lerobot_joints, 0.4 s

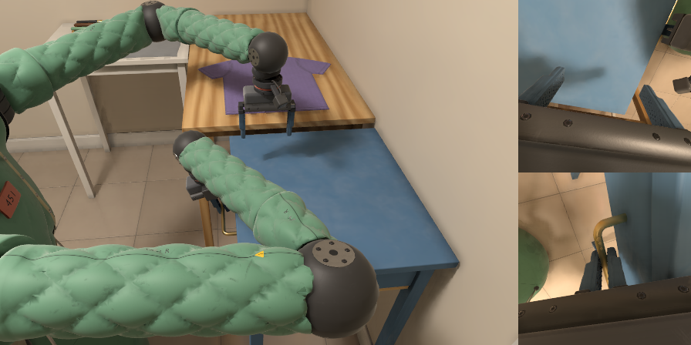R joints 92 26 -104 128 68 -87 29, 572 18 696, 28 -8 -96, 92 -25 29, 10. L joints 95 36 -85 109 96 -96 -33, 714 68 875, 0 0 -100, -96 27 0, 108. Torso joints 446. Base. Camera 403 -650 1401, 29 70 -65, 93 -37 1
{"right_j1.pos": 92.1, "right_j2.pos": 26.3, "right_j3.pos": -104.2, "right_j4.pos": 127.9, "right_j5.pos": 67.8, "right_j6.pos": -86.9, "right_j7.pos": 29.3, "right_grip.pos": 9, "left_j1.pos": 94.7, "left_j2.pos": 36.3, "left_j3.pos": -85.4, "left_j4.pos": 109.1, "left_j5.pos": 95.8, "left_j6.pos": -95.5, "left_j7.pos": -32.6, "left_grip.pos": 98, "t1.pos": 446.3, "forward.pos": 0.0, "left.pos": 0.0, "turn_left.pos": 0.0}

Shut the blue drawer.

{"right_j1.pos": 92.1, "right_j2.pos": 26.5, "right_j3.pos": -104.2, "right_j4.pos": 127.3, "right_j5.pos": 67.5, "right_j6.pos": -86.8, "right_j7.pos": 29.0, "right_grip.pos": 0, "left_j1.pos": 94.7, "left_j2.pos": 36.3, "left_j3.pos": -85.4, "left_j4.pos": 109.1, "left_j5.pos": 95.5, "left_j6.pos": -95.4, "left_j7.pos": -32.5, "left_grip.pos": 98, "t1.pos": 446.3, "forward.pos": 0.0, "left.pos": 0.0, "turn_left.pos": 0.0}
